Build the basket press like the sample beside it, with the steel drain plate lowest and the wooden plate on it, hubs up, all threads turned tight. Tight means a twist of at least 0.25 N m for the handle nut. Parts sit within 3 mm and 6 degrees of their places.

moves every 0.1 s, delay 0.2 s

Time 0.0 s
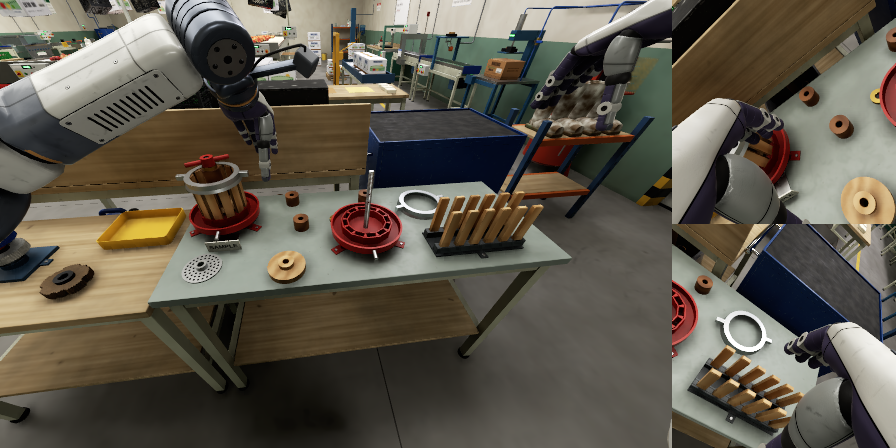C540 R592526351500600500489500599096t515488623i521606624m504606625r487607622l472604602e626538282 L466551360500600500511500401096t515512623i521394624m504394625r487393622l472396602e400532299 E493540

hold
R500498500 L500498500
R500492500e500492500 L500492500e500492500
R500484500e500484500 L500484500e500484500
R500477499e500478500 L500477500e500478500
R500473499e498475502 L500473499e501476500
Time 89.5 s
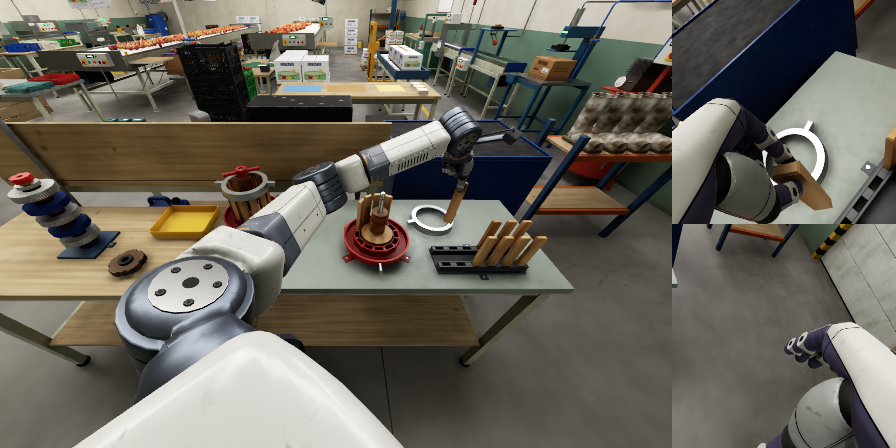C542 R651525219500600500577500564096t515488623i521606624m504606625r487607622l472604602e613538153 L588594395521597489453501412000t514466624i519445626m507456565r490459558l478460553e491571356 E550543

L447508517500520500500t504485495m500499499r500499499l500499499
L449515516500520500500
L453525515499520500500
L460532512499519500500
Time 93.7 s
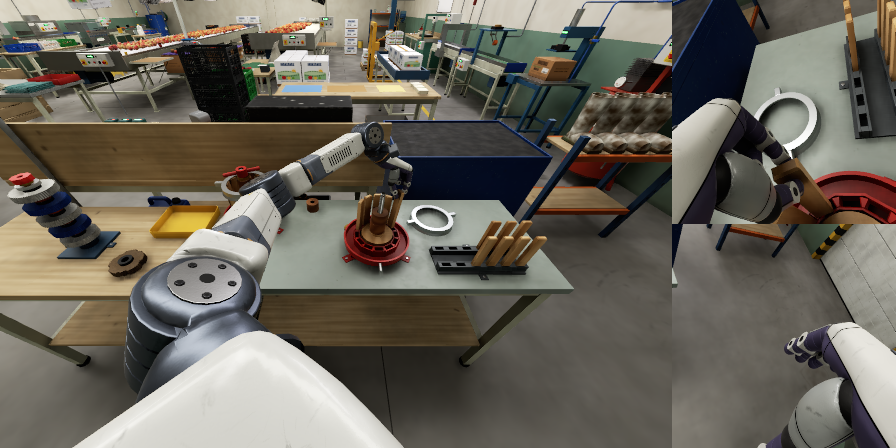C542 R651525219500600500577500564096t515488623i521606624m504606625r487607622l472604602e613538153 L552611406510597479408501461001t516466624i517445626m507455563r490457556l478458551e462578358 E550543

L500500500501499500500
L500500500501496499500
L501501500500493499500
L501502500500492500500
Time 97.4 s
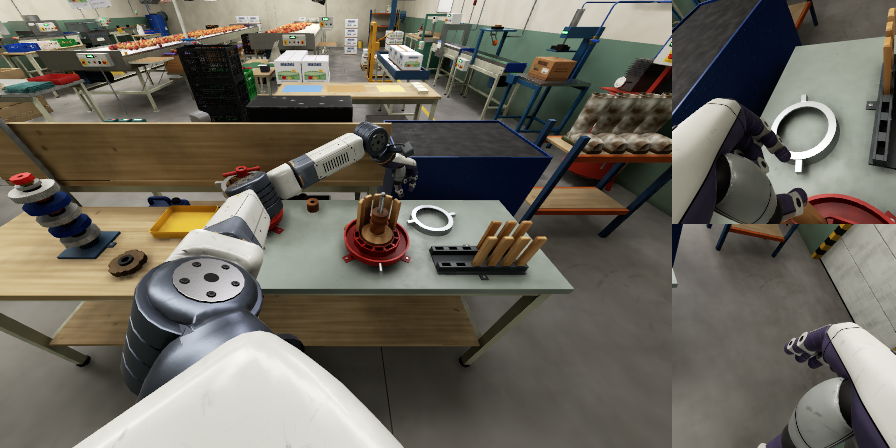C542 R651525219500600500577500564096t515488623i521606624m504606625r487607622l472604602e614538153 L557604402522596485423507437016t515475624i515432625m507456572r490460561l479461557e455578357 E550543

L546491473499482501500r500500502e542500501
L546495473498482501500m499500502r500500502e547501498
L547499474498481500500r500500502
L547502473499481500500
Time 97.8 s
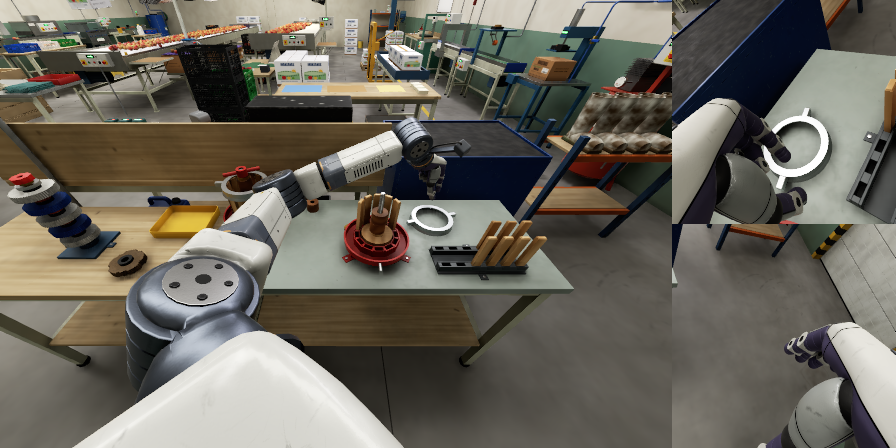C542 R651525219500600500577500564096t515488623i521606624m504606625r487607622l472604602e613538153 L575598391523597489442505419015t515474624i515432625m507456573r490460564l479461559e469577358 E550543

L546506474499481501500r500500501
L546510474499482501500
L546515474499482501500
L542520476499482501500
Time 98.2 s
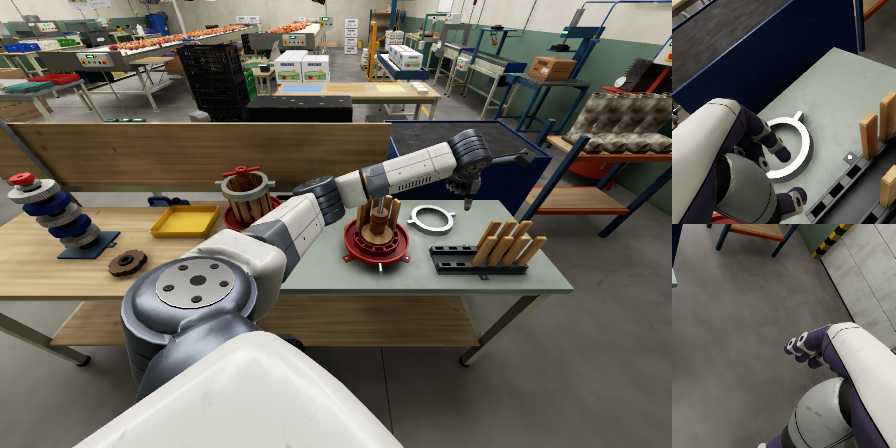C542 R651525219500600500577500564096t515488623i521606624m504606625r487607622l472604602e613538153 L594600380525597494466503406015t515474624i515432625m506456574r490460566l479461559e490578354 E550543

L537526479499482501500e547500472
L529530484499484500500
L517530491500489500500
L507526496500494500500
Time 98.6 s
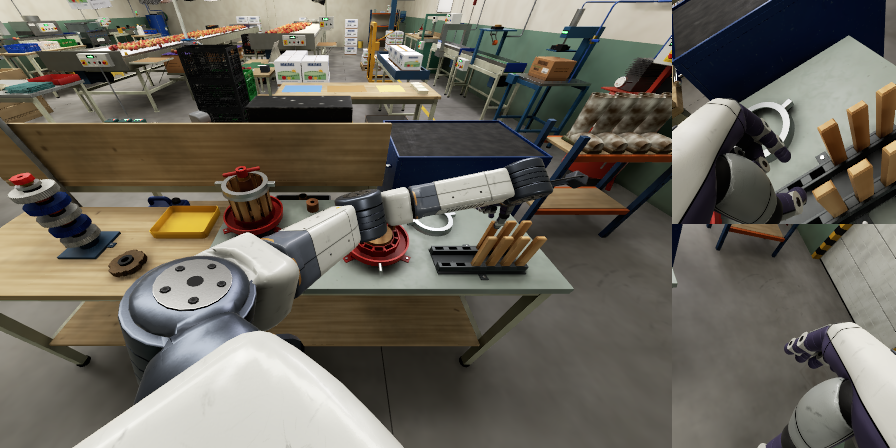C542 R651525219500600500577500564096t515488623i521606624m504606625r487607622l472604602e613538153 L611609371525597499491501400015t515474624i515432625m506456574r490460566l479461559e512579343 E550543

L501515500
hold
L499500500500500500500
hold
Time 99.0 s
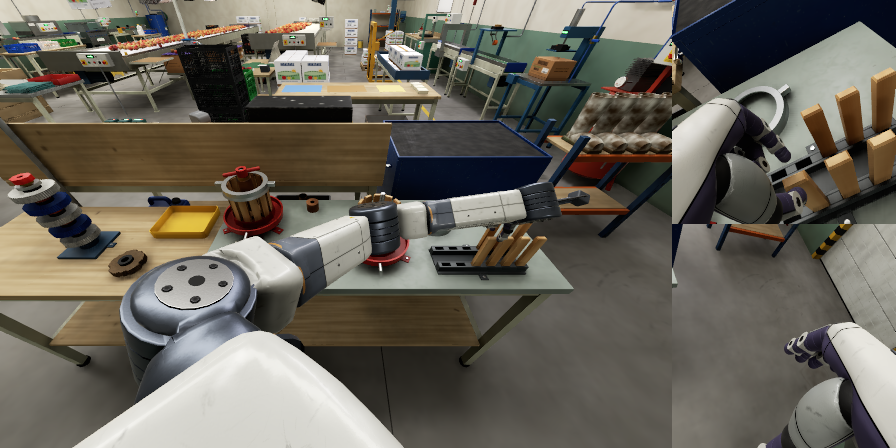C542 R651525219500600500577500564096t515488623i521606624m504606625r487607622l472604602e613538153 L614618369525597501499501400015t515474624i515432625m506456574r490460566l479461559e519581337 E550543

L500500500
L500505501t500496500i500505500
L500514501
L499520500i500505500
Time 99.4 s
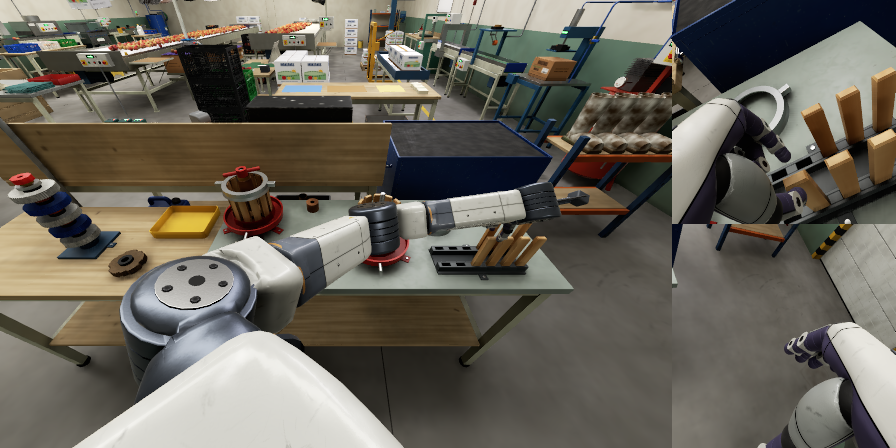C542 R651525219500600500577500564096t515488623i521606624m504606625r487607622l472604602e613538153 L614618369525597501499501400014t515473624i515433625m506456574r490460566l479461559e519582337 E550543

L499521500t500497500i500505500
L500515500t500497500i500505500
Lt500497500i501505500
Lt500497500i501505500
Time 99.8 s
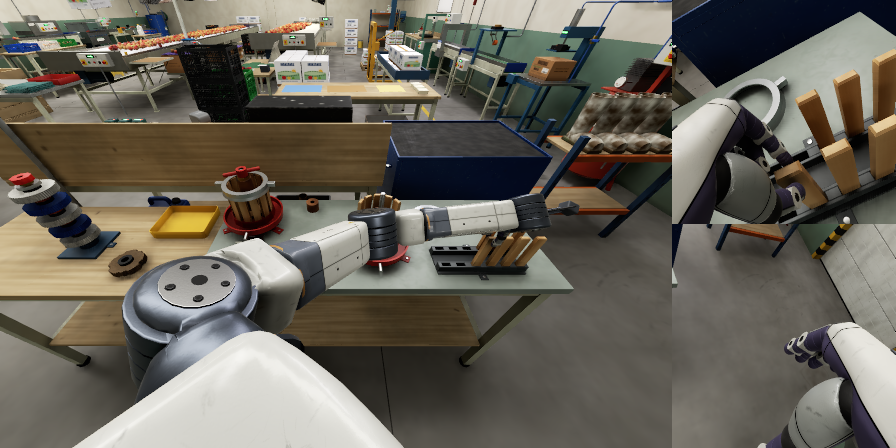C542 R651525219500600500577500564096t515488623i521606624m504606625r487607622l472604602e613538153 L614625369525597500499501400007t515469624i516438626m506456574r490460566l479461559e518585336 E550543

L500500500t499497500
Lt500499501i500501500
Lt501495499i501507498m500500499
L500493500t502489496i502513495m501500497r500500497l500500497
L500481500t502484494i503517493
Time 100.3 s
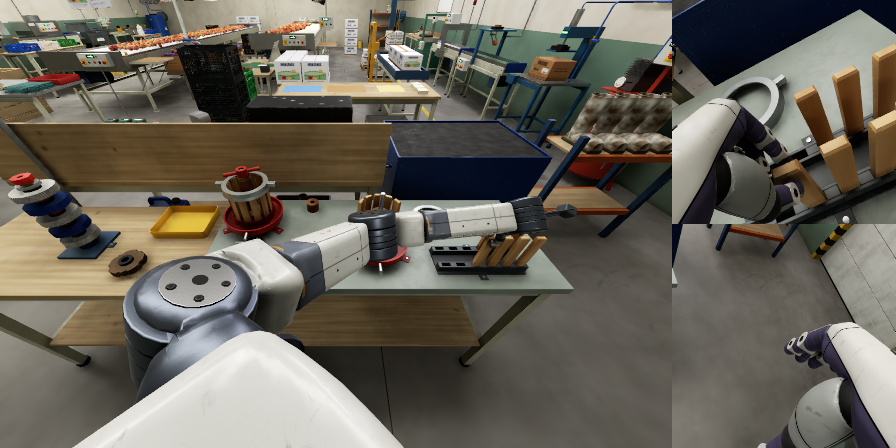C542 R651525219500600500577500564096t515488623i521606624m504606625r487607622l472604602e613538153 L614626370525597500499501400003t515467625i516442626m506456574r490460566l479461559e518585336 E550543

L498470501500503500500m500500497r500500497e496486510
L494467502500509500500t502482494i502516494m500500497r500500497l501499498
L487469506500514500500m500500497l501499498
L481475509500518500500m500500497r500500497l501499498
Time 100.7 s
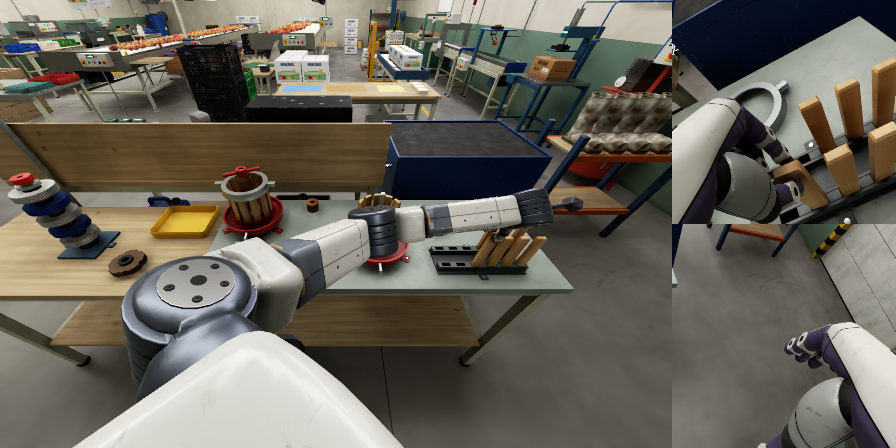C542 R651525219500600500577500564096t515488623i521606624m504606625r487607622l472604602e613538153 L613620369525597500498501400001t515466624i518445625m507456571r490460563l479460557e518582338 E550543

L477480512500519500500t502483494i502517493m500500497r500500497l500500498
L475483512500520500500
L474485513500520500500m500500497r500499497l500500498
L473488513500520500500
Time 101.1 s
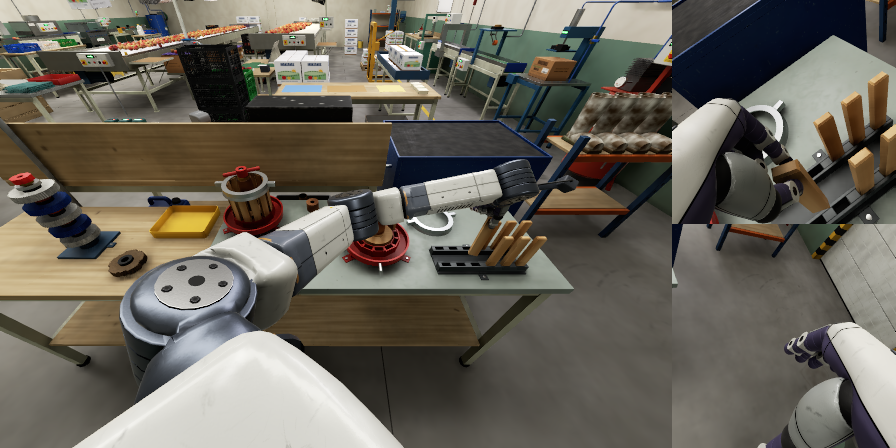C542 R651525219500600500577500564096t515488623i521606624m504606625r487607622l472604602e613538153 L605608373524597494471501404001t515466624i516444626m506456567r490460559l479460554e503580348 E550543

L472490513499519500500
L471491514499519500500m500499498r500499499l500499499
L472492514500519500500
L471494514500520500500
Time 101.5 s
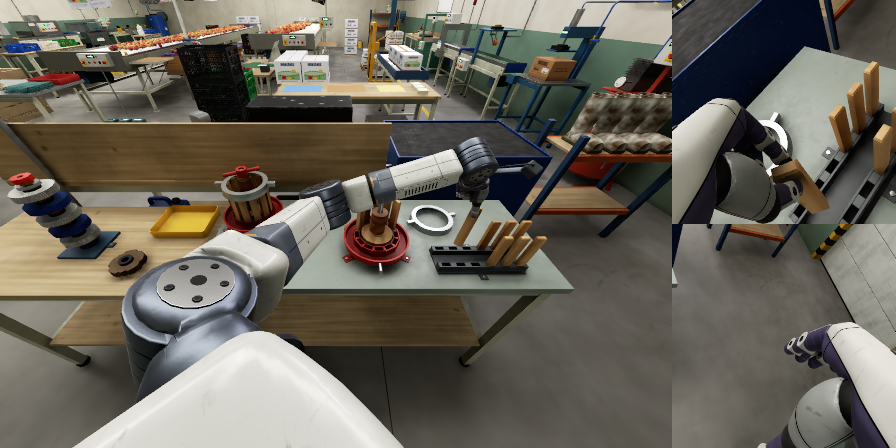C542 R651525219500600500577500564096t515488623i521606624m504606625r487607622l472604602e613538153 L595603378521597488448501414001t515466624i516444626m506456565r490459557l479459552e492579353 E550543

L472495514500520500500t503484494m500500499r499499499e472494507
L471496515500519500500e474493506
L471497514500519501500
L471499514500520501500
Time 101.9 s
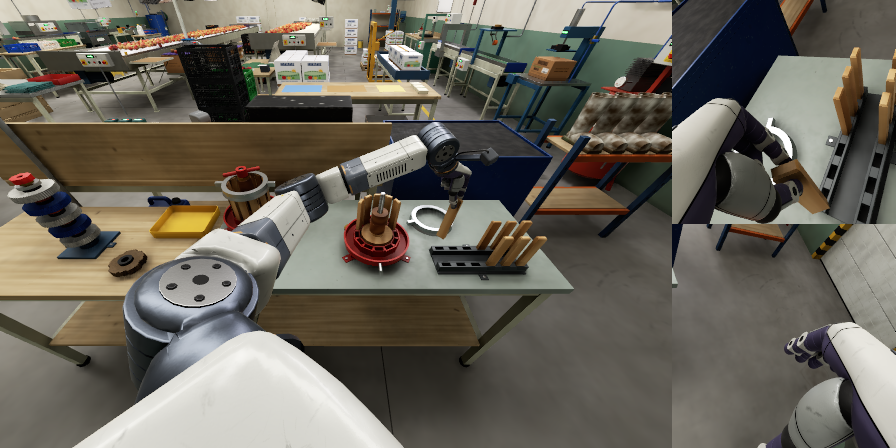C542 R651525219500600500577500564096t515488623i521606624m504606625r487607622l472604602e613538153 L583601383517597483426501432001t515466624i516444626m506455563r490458556l478458551e479578357 E550543

L471501514500520500500
L471503514500520500500
L471505513500520500500
L471507513500519500500
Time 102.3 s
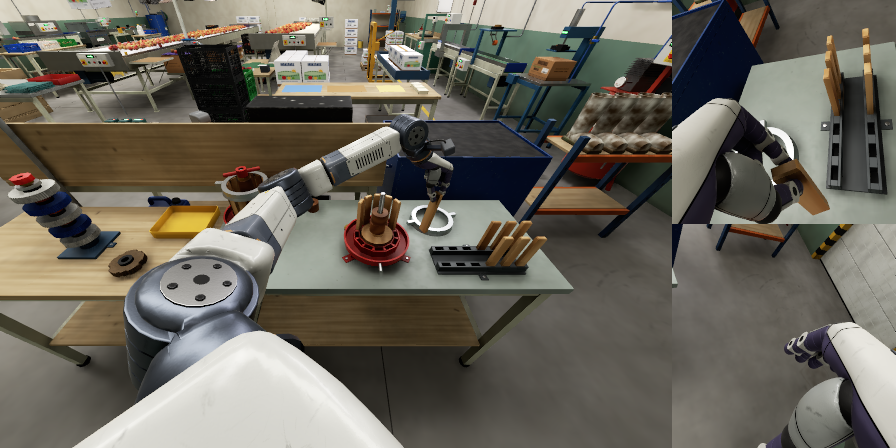C542 R651525219500600500577500564096t515488623i521606624m504606625r487607622l472604602e613538153 L571600389511597479411501455001t515466624i516444626m506455563r490458556l478458551e471576358 E550543

L473511512500519500500
L476515510500519501500
L482518507500517501500
L489519504500513500500
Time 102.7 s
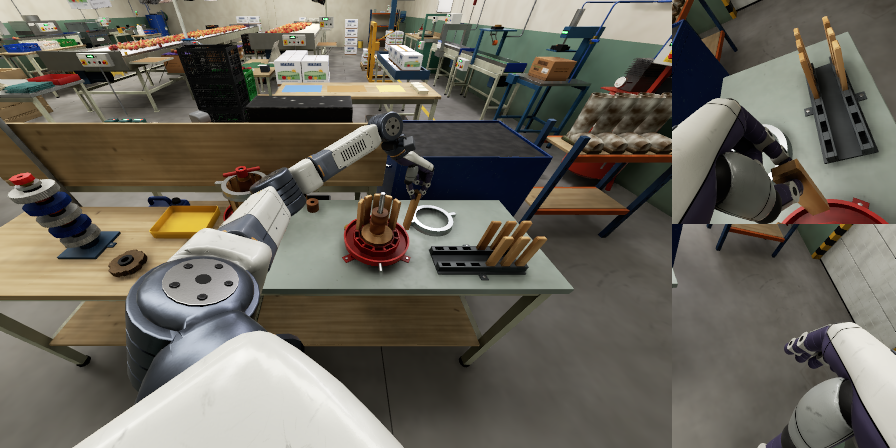C542 R651525219500600500577500564096t515488623i521606624m504606625r487607622l472604602e613538153 L559603395505597477402501481001t515466624i516444626m506455563r490458556l478458551e468576358 E550543

L496516502500508500500
hold
L500502500
hold
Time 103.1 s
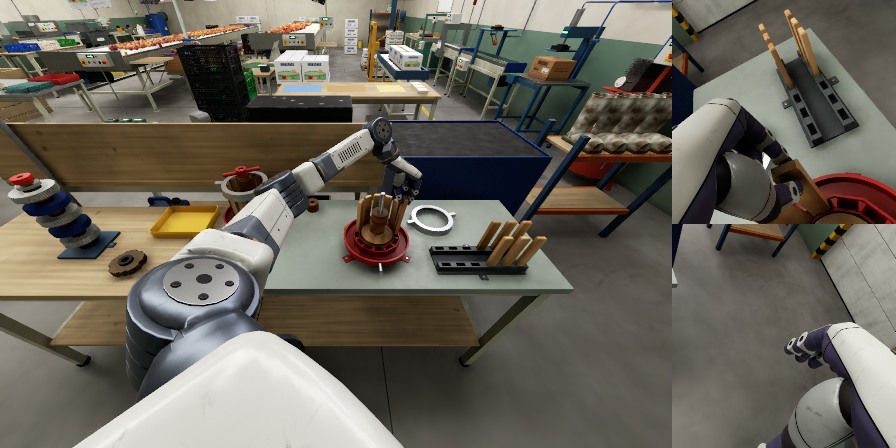C542 R651525219500600500577500564096t515488623i521606624m504606625r487607622l472604602e613538152 L553610397501597476400501500001t515466624i516444626m506455563r490458556l478458551e470578358 E550543

hold
L500500499500498500500
L501500498500496500500
L501501498500496500500
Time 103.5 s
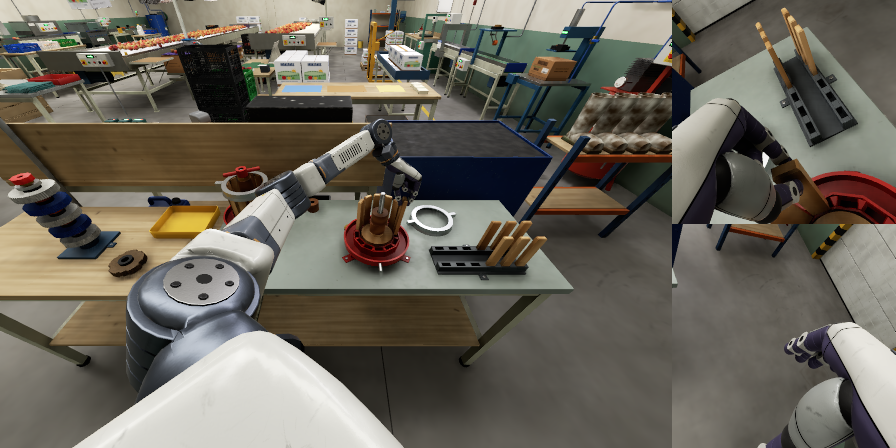C542 R651525219500600500577500564096t515488623i521606624m504606625r487607622l472604602e613538153 L553611397500597476400501501001t515466624i516444626m506455563r490458556l478458551e470578358 E550543

L501500498501496500500
L501501499500497500500
L501504499500498500500
L501506500
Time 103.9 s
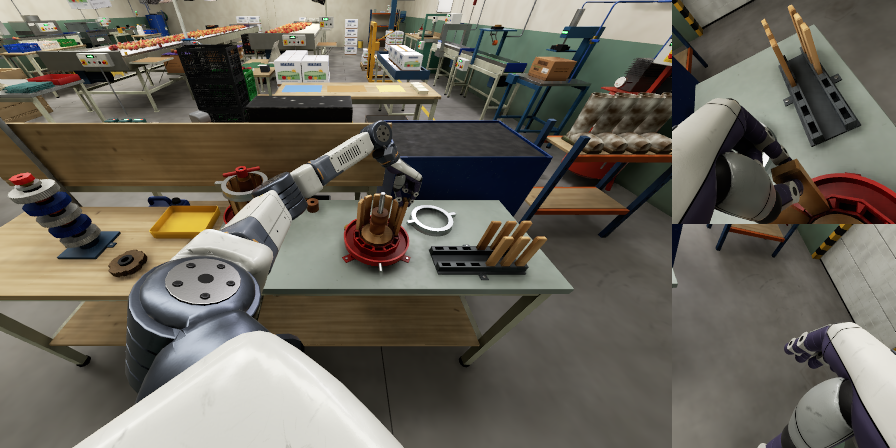C542 R651525219500600500577500564096t515488623i521606624m504606625r487607622l472604602e613538153 L554611396501597477400500496001t515466624i516444626m506455563r490458556l478458551e468579358 E550543

L499506500500500499500
L499505501
L498505501499500499500
L499505501499500499500
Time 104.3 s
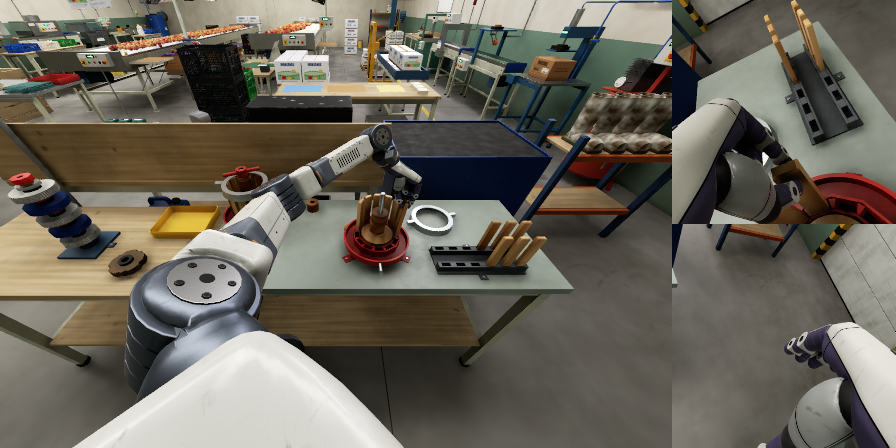C542 R651525219500600500577500564096t515488623i521606624m504606625r487607622l472604602e613538153 L554613396503597476400501494001t515466624i516444626m506455563r490458556l478458551e467580357 E550543

L499506501
L499506500500500499500
L498505500
L498505501499500499500
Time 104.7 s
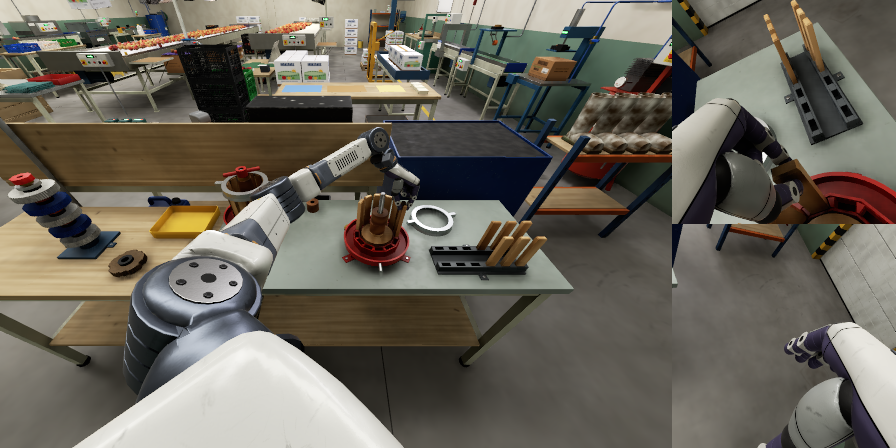C542 R651525219500600500577500564096t515488623i521606624m504606625r487607622l472604602e613538153 L553616396504597475400502494001t515466624i516444626m506455563r490458556l478458551e466581357 E550543

L498505501499500499500
L499506500
L500505500
L500504500
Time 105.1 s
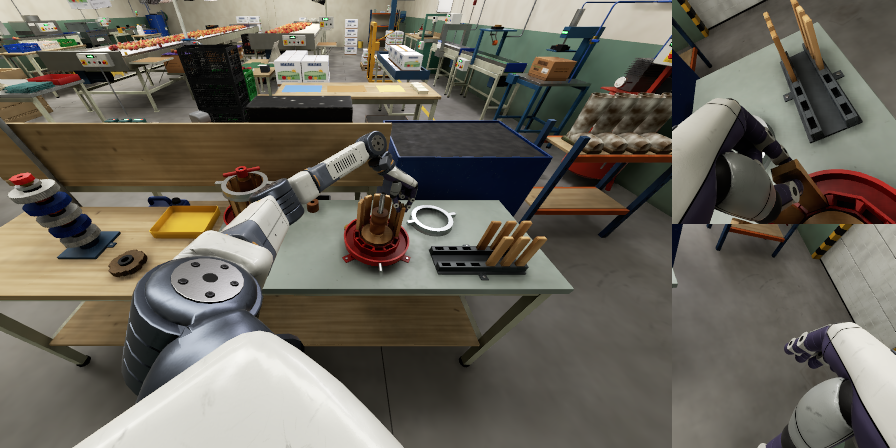C542 R651525219500600500577500564096t515488623i521606624m504606625r487607622l472604602e613538153 L553618397505597475400504494001t515466624i516444626m506455563r490458556l478458551e466582357 E550543

hold
hold
Lt502491498i502509497
L500500500t500499500i500501500
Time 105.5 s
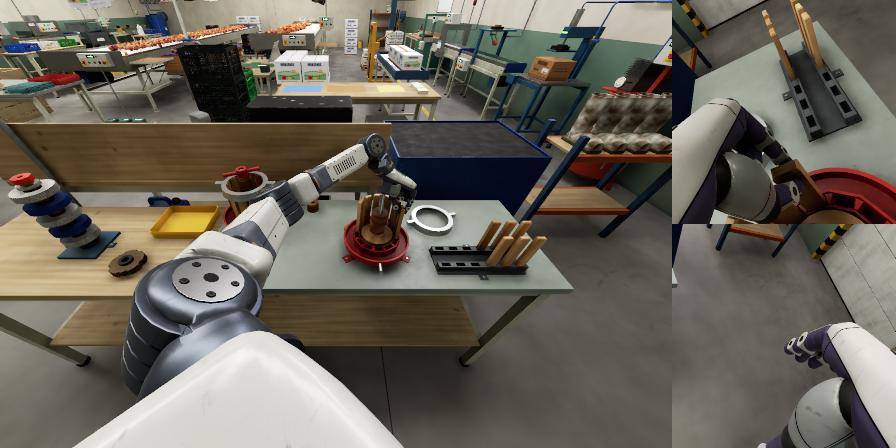C542 R651525219500600500577500564096t515488623i521606624m504606625r487607622l472604602e613538153 L553619397505597475400504494001t515466624i516444626m506455563r490458556l478458551e466583356 E550543

L500499500t500502500i500498500
L500497500t500504500i499496500
L500490500t500508500i499490499m500500502r500501502l500501502
L500481500t500508500i499490499m500502506r501503503l500502504
L500474500t500502500i499493500m500501504r500501506l500501503e499488504
L500471500m500501507r500501504l501502503e499486504
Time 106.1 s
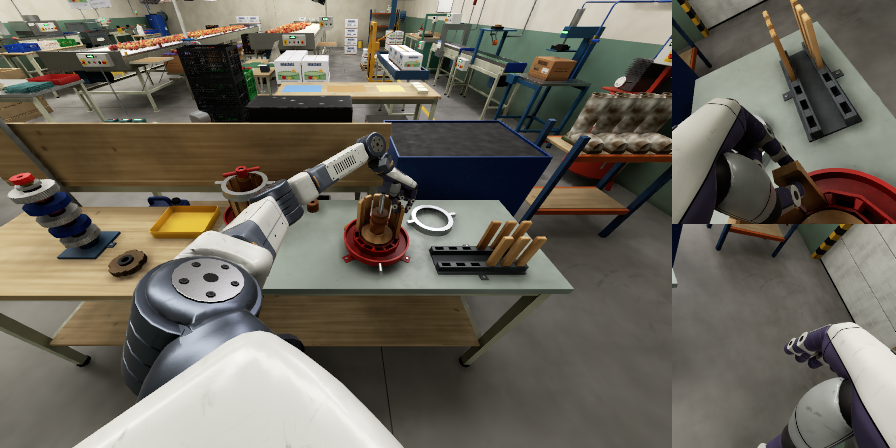C542 R651525219500600500577500564096t515488623i521606624m504606625r487607622l472604602e613538152 L553617396505597475400504494008t515470624i516440626m506455563r490458556l478459552e466582356 E550543

L500473500i500501500r500500503l501502503
L500479500i500501500m500500505r500500502l501501503
L500489500r500500502
Lm500500502r500500502
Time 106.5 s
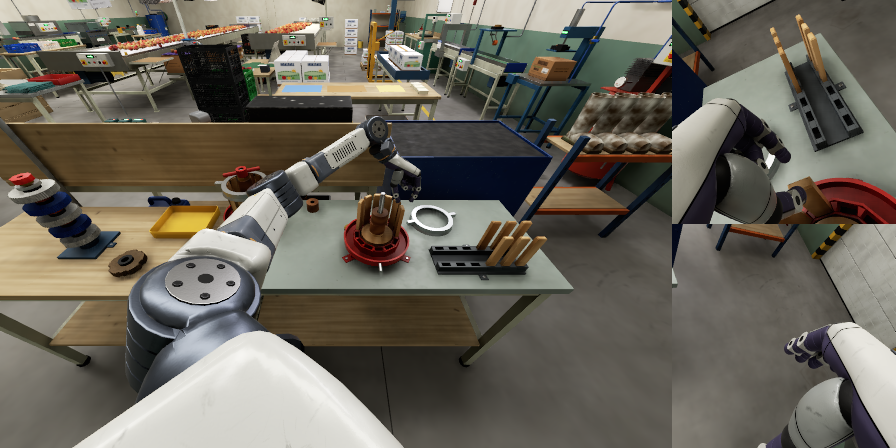C542 R651525219500600500577500564096t515488623i521606624m504606625r487607622l472604602e613538153 L553606397505597475400504494013t515473624i515433625m507457571r490460562l478461556e466577358 E550543

Lr500500502l500500502
Lr500500502
hold
L500500500
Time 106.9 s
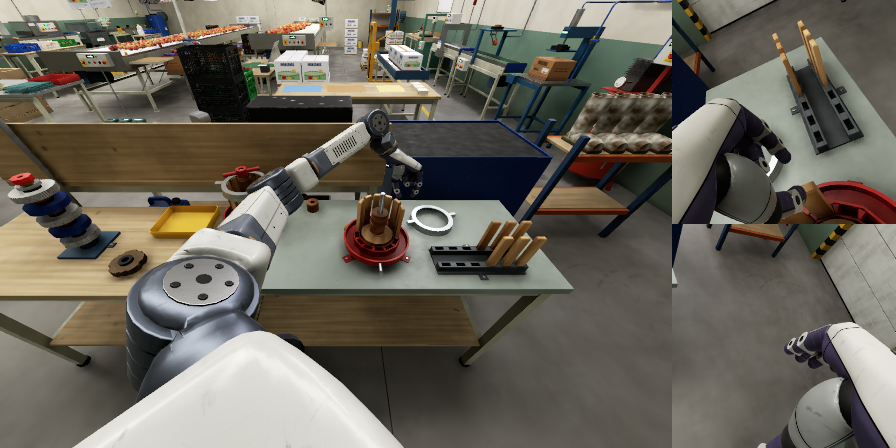C542 R651525219500600500577500564096t515488623i521606624m504606625r487607622l472604602e613538153 L553603396505597475400504494013t515473624i515433625m507457574r490460565l478461559e466576358 E550543

hold
B500500499
B500500492
B500500478
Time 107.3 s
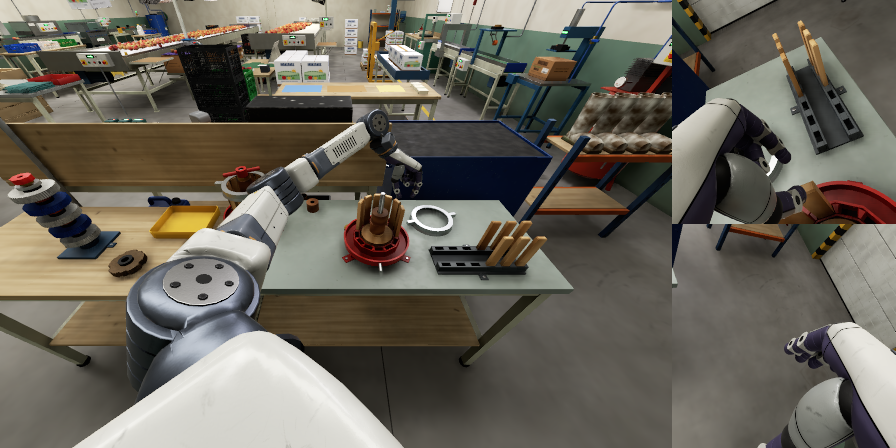C542 R651525219500600500577500564096t515488623i521606624m504606625r487607622l472604602e613538153 L553603396505597475400504494013t515473624i515433625m507457574r490460566l478461560e466576358 E550543

B500500463
B500500451
B500500441
B500500433
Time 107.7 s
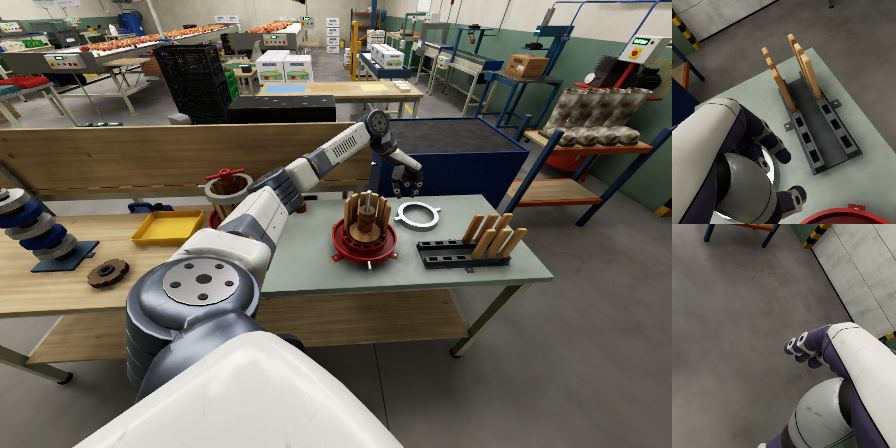C542 R651525219500600500577500564096t515488623i521606624m504606625r487607622l472604602e615538155 L553603396505597474400504494013t515473624i515433625m507457574r490460566l478461560e464576357 E550543

B500500428
B500500426
B500500427
B500500432
